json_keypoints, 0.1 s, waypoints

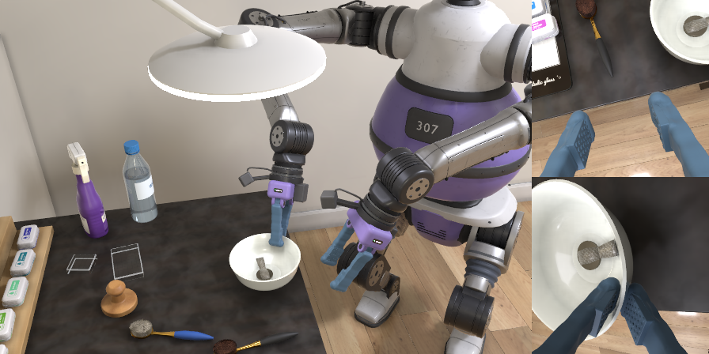R 651 -115 69, 48 14 -87, -84 -23 -50, 3. L 729 64 136, 36 -36 -86, -71 -71 0, 50. Camera 1373 408 811, -67 -50 -55, -58 81 -4
{"right": {"points": [594.1, -131.6, 173.6, 661.0, -112.0, 75.3, 641.4, -117.4, 63.7]}, "left": {"points": [686.3, 106.4, 240.1, 704.2, 38.8, 136.5, 753.7, 88.3, 136.4]}}

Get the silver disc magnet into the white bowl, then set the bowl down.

{"right": {"points": [607.6, -148.1, 157.1, 674.2, -129.0, 58.6, 657.5, -133.5, 48.5]}, "left": {"points": [686.2, 105.5, 240.5, 703.5, 38.5, 136.4, 753.1, 88.0, 136.3]}}
